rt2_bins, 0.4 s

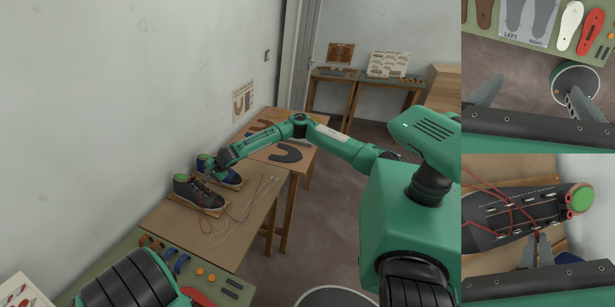R 789 -140 107, 60 2 -80, 80 -9 60, 5. L 456 533 367, 0 0 -100, 0 -100 0, 110. Base. Camera 314 599 817, 35 -76 -54, -91 -41 -2

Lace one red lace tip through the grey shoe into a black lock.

0 95 101 128 127 181 84 254 128 128 128 128 128 128 0 128 128 128
